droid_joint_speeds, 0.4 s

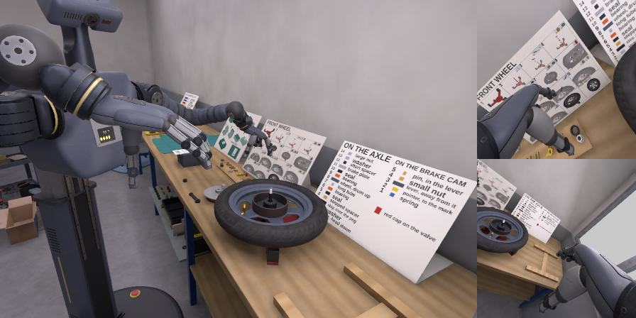R joints 87 79 -63 126 91 -59 15, 470 -241 367, 21 15 -97, 79 55 26, 96, tips 15 -11 124, 21 103 125, 4 105 126, -13 105 122, -28 103 103. L joints -9 67 13 122 39 -88 62, 441 472 165, 0 -1 -100, -76 -65 1, 96, tips 15 13 123, 24 -105 124, 6 -106 125, -10 -40 66, -21 -39 59. Torso joints 714. Base. Camera 694 -568 523, -29 89 -34, 95 32 2

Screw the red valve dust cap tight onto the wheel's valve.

[0.00, 0.00, 0.00, 0.00, 0.00, 0.00, 0.00, 0.00, 0.000, 0.000, 0.000, 0.000, 0.000, 0.000, 0.000, 0.000, 0.000, 0.000, 0.000, 0.000, 0.000, 0.000, 0.000, -0.04, -0.01, 0.04, 0.00, -0.05, -0.04, 0.05, 0.00, 0.000, 0.000, 0.000, 0.000, 0.000, 0.000, 0.000, 0.000, 0.000, 0.000, 0.000, 0.000, 0.000, 0.000, 0.000, 0.000, 0.000, 0.000, 0.000]
